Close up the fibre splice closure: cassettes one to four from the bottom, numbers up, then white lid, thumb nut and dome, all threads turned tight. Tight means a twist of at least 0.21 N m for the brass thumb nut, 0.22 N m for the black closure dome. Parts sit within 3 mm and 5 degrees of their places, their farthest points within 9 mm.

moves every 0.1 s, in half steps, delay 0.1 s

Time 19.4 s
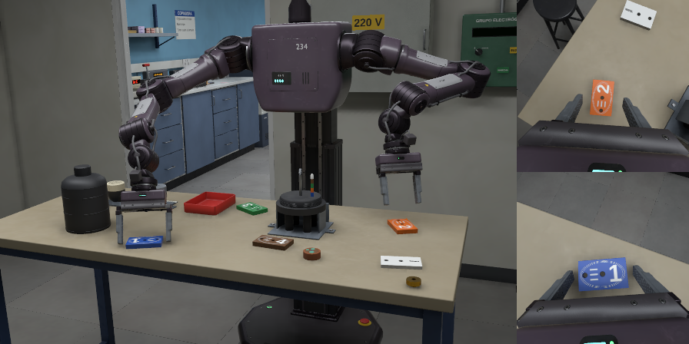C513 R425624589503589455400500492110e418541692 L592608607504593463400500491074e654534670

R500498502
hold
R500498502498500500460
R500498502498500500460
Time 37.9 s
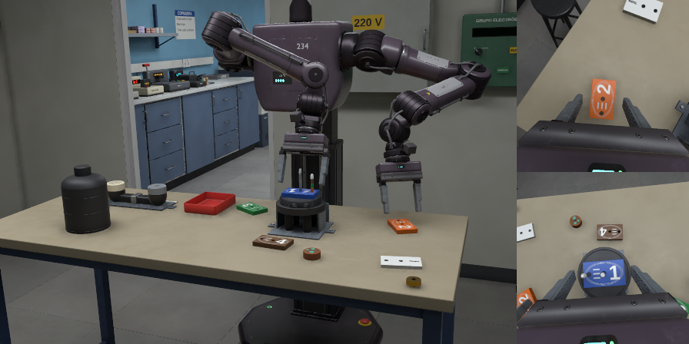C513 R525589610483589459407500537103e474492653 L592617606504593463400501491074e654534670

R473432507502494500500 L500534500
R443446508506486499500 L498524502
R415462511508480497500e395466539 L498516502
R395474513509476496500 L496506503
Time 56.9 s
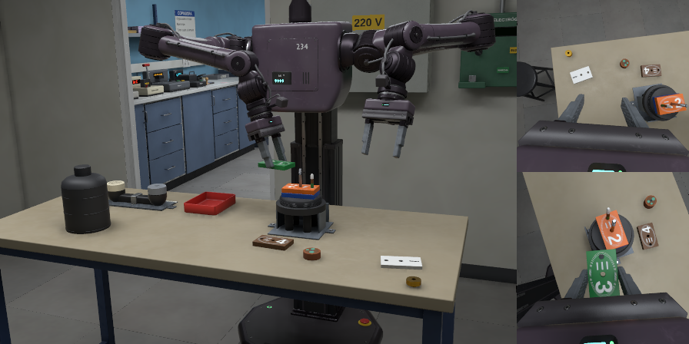C513 R514581626530594481445500417053e429498671 L571569578476591467419500558068e647500645

R557448429498474500500
R548482439498478500500
R536514451498482500500
R519528472498490498500
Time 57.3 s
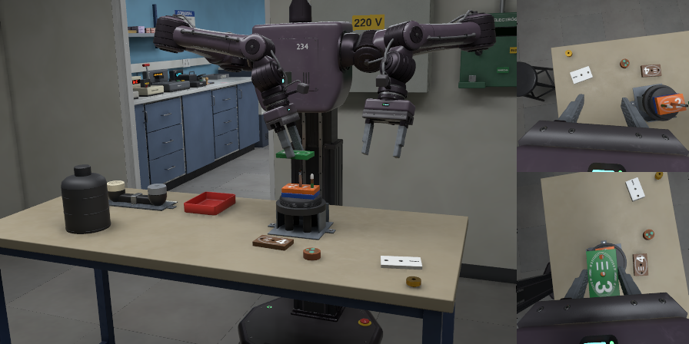C513 R525577612532594486460500408053e441495662 L571570578476591467419500558068e647500645

R506526491500496498500
R500514500
R498504502
hold
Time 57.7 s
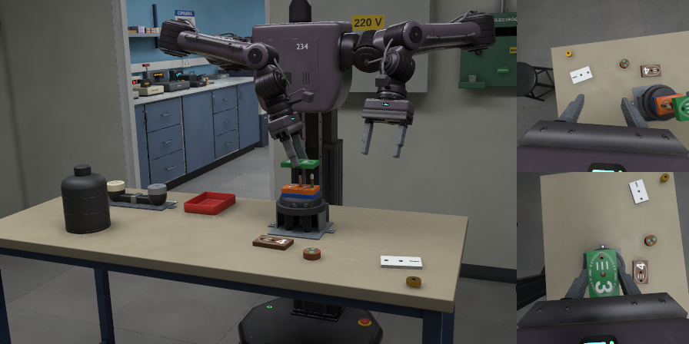C513 R526581611533593487462500407053e443498661 L571569578476591467419500558068e647500645

hold
hold
R498500502
R501502504
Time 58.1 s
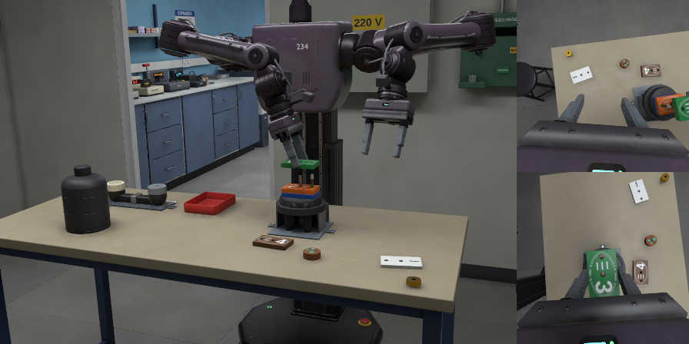C513 R526581610533593487462500407053e443498661 L571569578476591467419500558068e647500645

R501506504
R498508502e508498497
R498510502
R500508502
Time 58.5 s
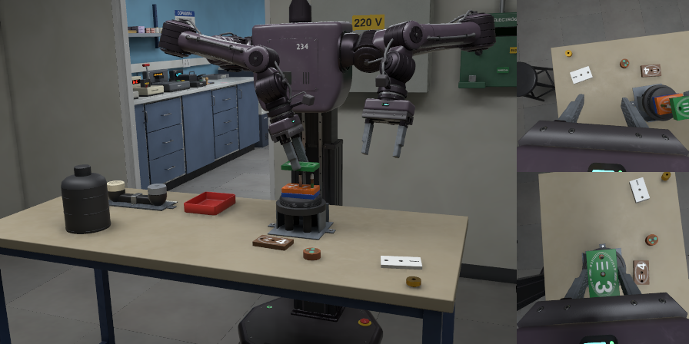C513 R526583611533593487462500408053e444498661 L571569578476591467419500558068e647500645

R499510504
R498510502
R498510502
R500510502
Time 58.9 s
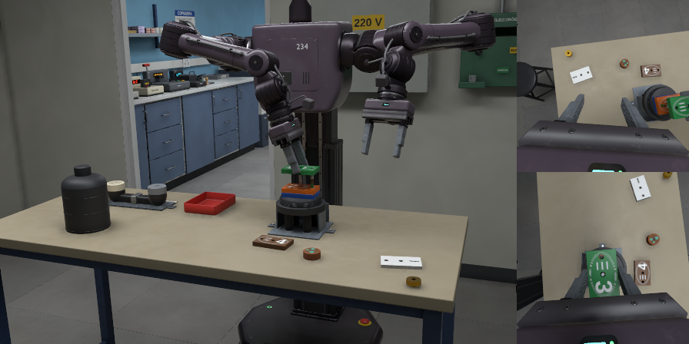C513 R526585610533593487462500408053e444499660 L571569578476591467419500558068e647500645

R501510504
R499508504
hold
hold
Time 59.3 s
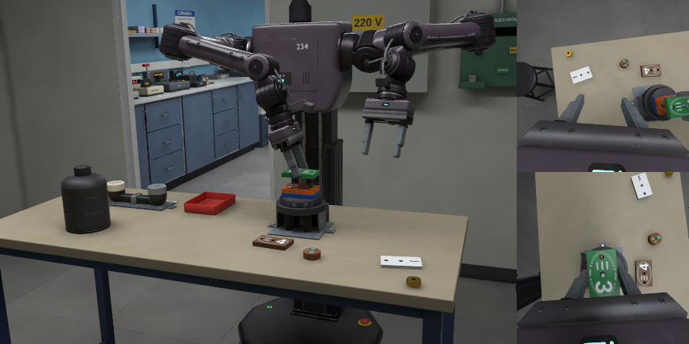C513 R526587611533593487462500407053e444500660 L571569578476591467419500558068e647500645

hold
R498508502
R498520502
R498526502
R498524502
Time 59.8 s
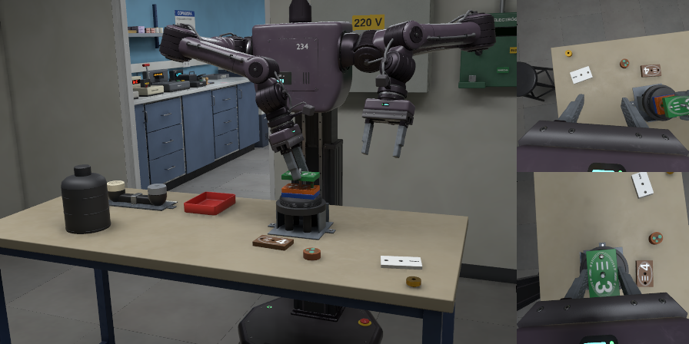C513 R526590611533593487462500407053e444502659 L571569578476591467419500558068e647500645

R500518502
R500512502
R499506504
hold
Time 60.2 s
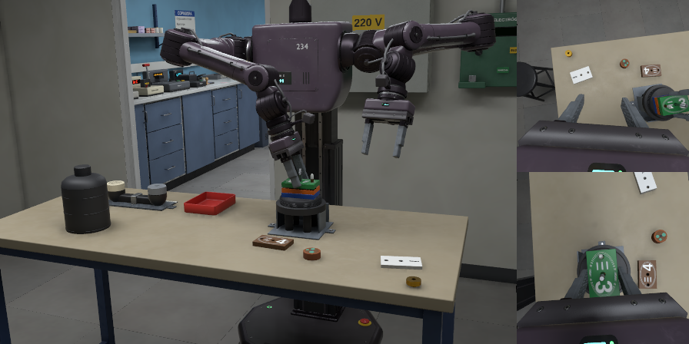C513 R526594611533593487462500408053e444504659 L571569578476591467419500558068e647500645

hold
hold
R498498502500500500515
hold
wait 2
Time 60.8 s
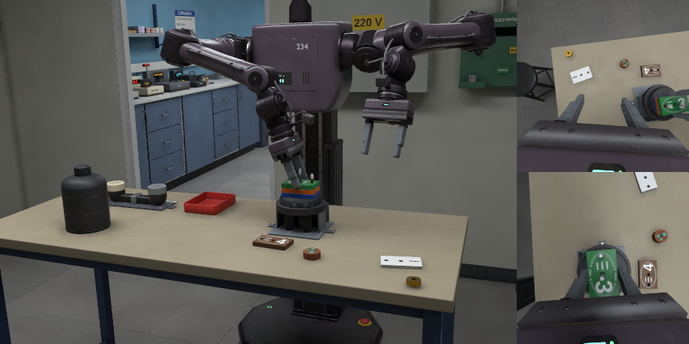C513 R526594611533593487462500408053e444504659 L571569578476591467419500558068e647500645

hold
hold
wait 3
L500496502
L504496501500498500500
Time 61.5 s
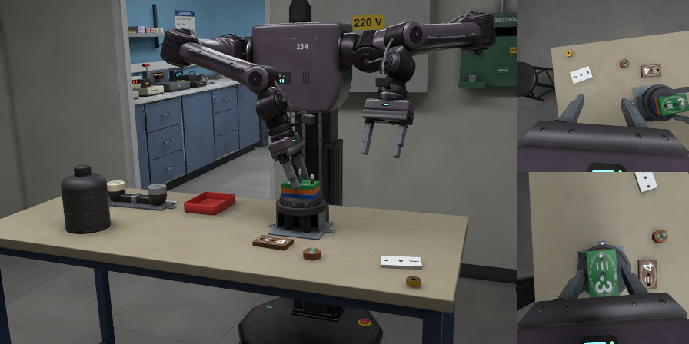C513 R526594611533593487462500408068e444504659 L571569578476591467419500558068e647500645

L508498501
L512498500498496500500
L514496500498494500500
L516496499500494500500e501494504
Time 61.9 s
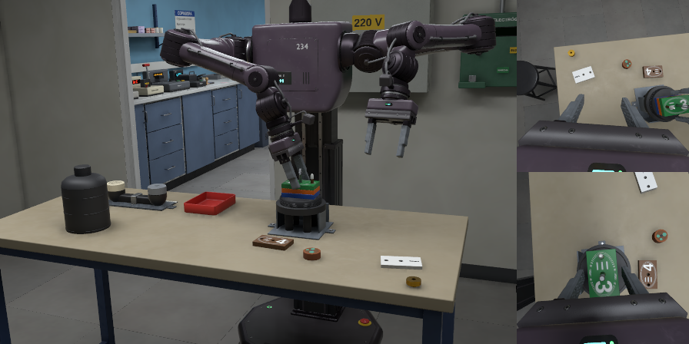C513 R526594611533593487462500408068e444504659 L574569577477591466417500556068e648503646

L518498497500492500500e501492504
L520498497500492500500e503500506
L520500498500492502500e506504509
L520498498500492502500e506504509
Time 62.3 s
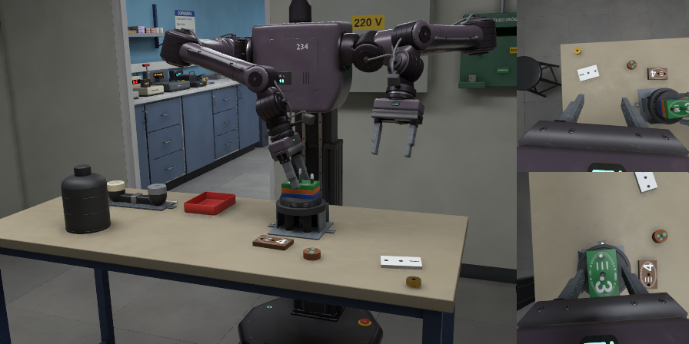C513 R526594611533593487462500408068e444504659 L578569576478591465414499551068e649503648

L520498498500490502500e503504506
L518502501500490502500e503508506
L516504501500492502500e506506509
L513504502501494504500e503508508
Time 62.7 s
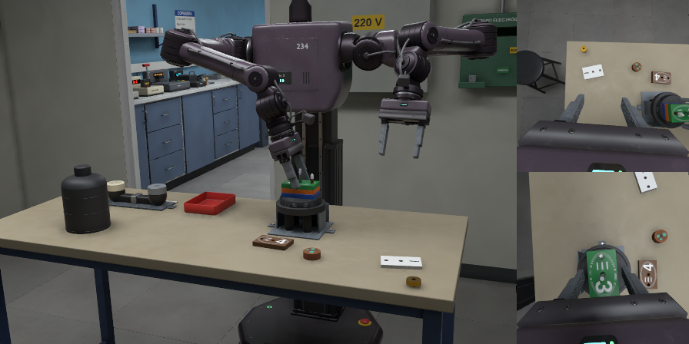C513 R526595611533593487462500408068e444504659 L582570575479591464411497545068e651507650

L509504503501494504500e502512502
L505504503503494504500e500518500
L501506504503494504500
L497508505503496504500
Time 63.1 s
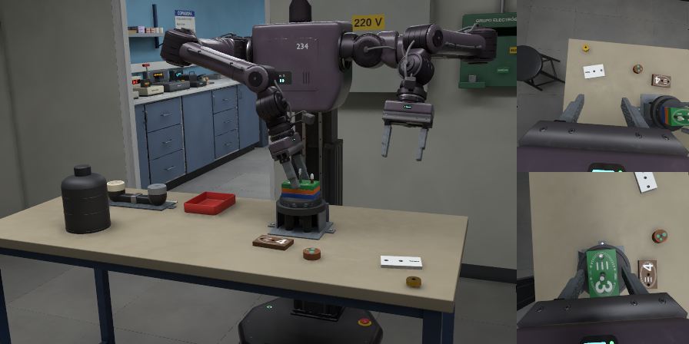C513 R526594611533593487462500408068e444504659 L582571575478591464409493541068e651510650

L491506504501498504500e496538491
Re506502499 L486504502501498504500e494538489
R500498502 L482504503503500504500e491528481
L480502502502502502500e490522479
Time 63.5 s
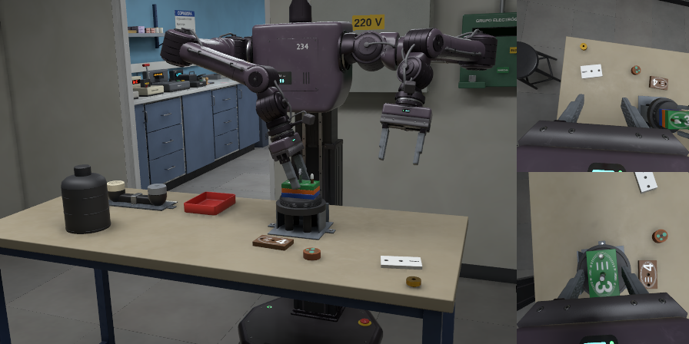C513 R526594611533593487462500407068e444504659 L580573574475591466409490539068e650514649

L476502502500504502500e486520478
L474500501500504500500e488518478
L476498500500504498500e486516476
L475494498500504498500e483508473
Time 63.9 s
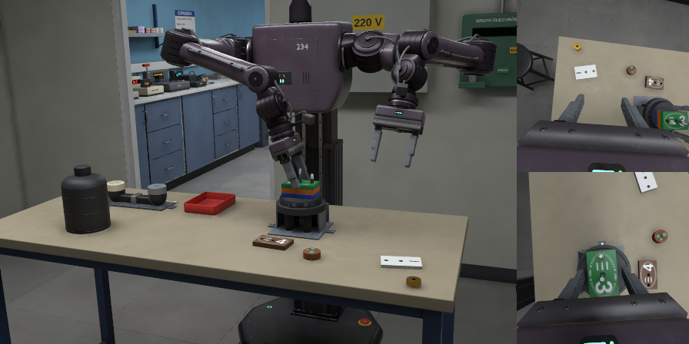C513 R526594611533593487462500408068e444504659 L575573574474591467410490542068e648517645

L475496498500506498500e486504476
L477494498498506498500e484502476
L479492498497504496500e486500478
L483490497497504496500e481496475
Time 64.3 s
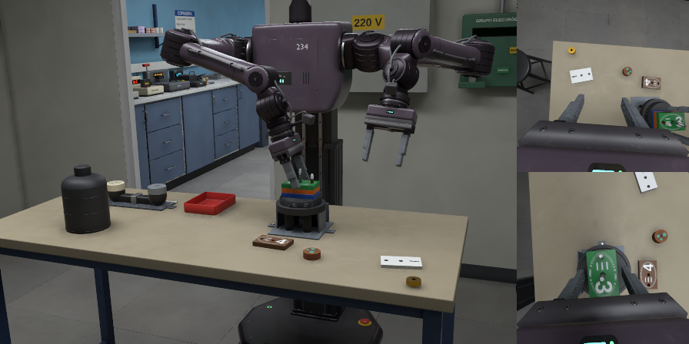C513 R526594611533593487462500408068e445504659 L570573573475591467411492545068e645517640

L485490497497504494500e484498478
L486490498497504494500e486494480
L487492498497504496500e487490482
L491490497497504496500e489492486
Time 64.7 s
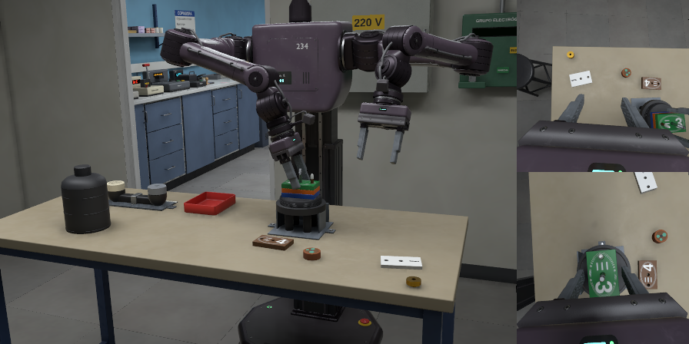C513 R526595611533593487462500407068e445504659 L567571571477591466412496548068e642515637

L494490499497502496500e490496488
L496492501499502496500e489492486
L496494501499502496500
L496494499
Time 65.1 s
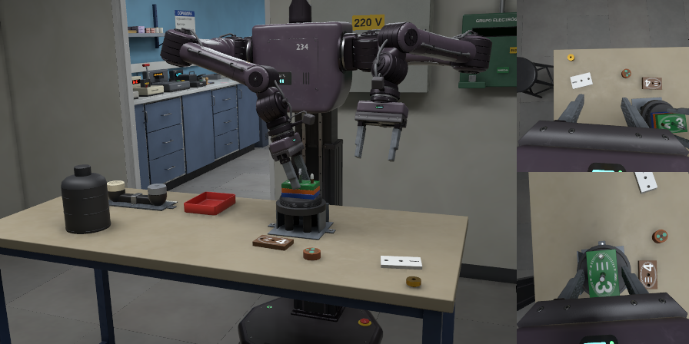C513 R526595611533593487462500407068e444504659 L566570571479591465413499550068e641514635

R498498502 L496496501498500498500
hold
hold
hold
R498484502 L492502503500494500506
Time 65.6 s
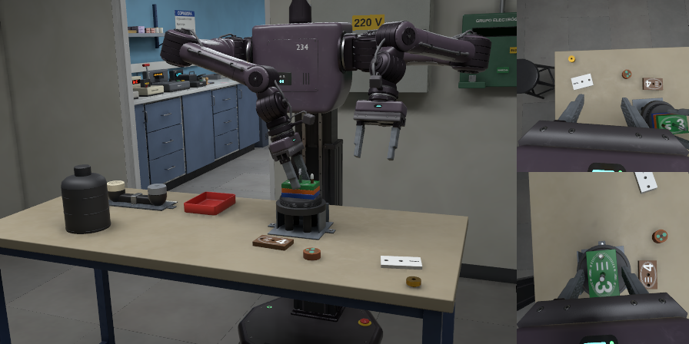C513 R526594611533593487462500408068e444504659 L566569570480591465413500550068e640514634

R498464502 L485506505500488500500
R492444503 L475512506500482500500
R485434505500502502497 L465516508500474500500e470500467
R459444507501504504500 L455522510500466500500e454490455
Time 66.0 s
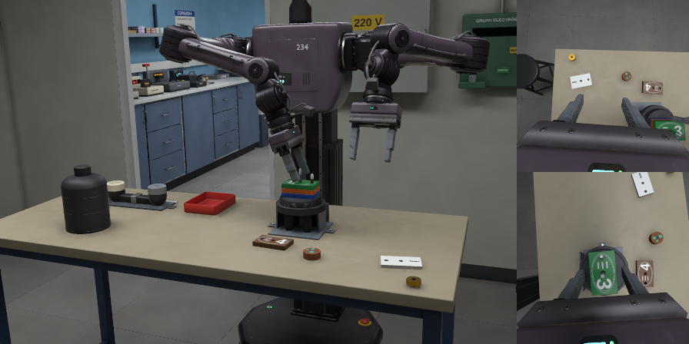C513 R525586611533594487462500408068e443498661 L562572571483591463408500540074e636514630

R433460510501504504500 L447526511498460500500e442484447
R407476512503506506500 L441530512498456498500e422484441
R389484516503506508500 L437530513500452498500e404478438
R379490517503506508500 L435532513500450500500e393464444
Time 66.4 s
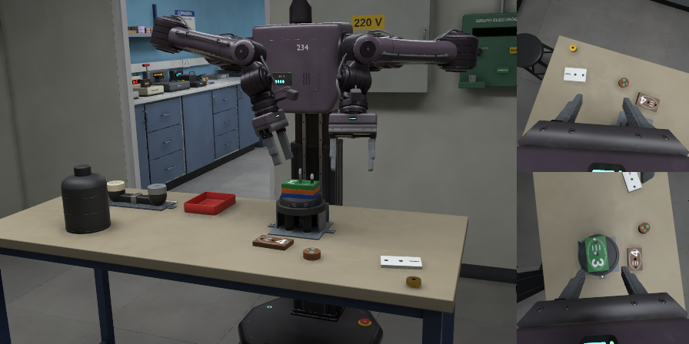C513 R506577613528595487458500409065e431493670 L548579573498591459400500505074e620510617

R375492518503508508500 L440534515498448500500e384456453
R377490518503508508500 L440532515498448500500e378460465
R377490516506508509500 L440532515498450500500e372470476
R377490516506508509500 L440532515498450500500e370482486
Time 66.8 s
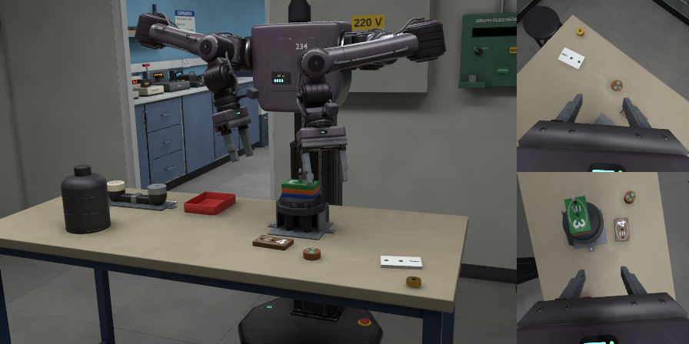C513 R481576616523597487453500412065e420491683 L536586575512591460404500471074e593502609

R377490516503508508500 L438532517500450500500e372488498
R375490516503508508500 L438534519500450500500e372500508
R375490518506510509500 L438534519500450500500e375512518
R379488515506510509500 L444532516500454500500e387516526
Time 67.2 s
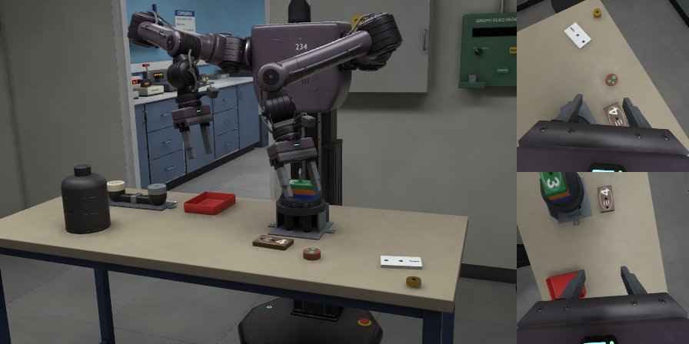C513 R450574619515598490446500416065e414489695 L521595579529590469425501433074e566501611

R379488515506508509500 L450530515498460500500e396518533
R379490517506508509500 L458530514498466500500e415522533
R379488517505508507500 L466528512500472500500e423524536
R381488515505508507500 L473530509500476500500e437528533
